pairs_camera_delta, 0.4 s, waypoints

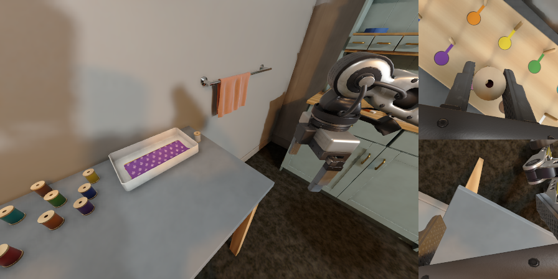R 233 66 346, 0 80 60, -9 59 -80, 108. L -677 271 190, -47 60 64, 31 -57 76, 32. Base. Camera 422, 0 -80 -60

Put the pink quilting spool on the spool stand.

L: position x=-16 y=-1 z=+8 rotation rx=+0.0 ry=-0.1 rz=+0.1 grip=-4 | base forward=+0 left=+0 turn_left=+0.0
